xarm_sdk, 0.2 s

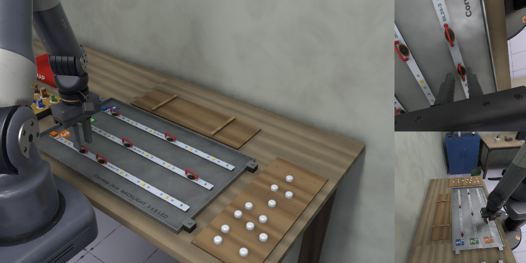R 332 160 36, 0 0 -100, -100 1 0, 24. Base. Camera -195 -599 640, 67 50 -55, 60 -80 1
arm.set_servo_cartesian([331.9, 159.8, 36.3, -179.8, 0.3, -90.5])
arm.set_gripper_position(182)
base.move(0.0, 0.0, 0.0)

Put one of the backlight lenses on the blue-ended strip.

arm.set_servo_cartesian([345.3, 130.3, 43.1, -179.9, 0.3, -90.5])
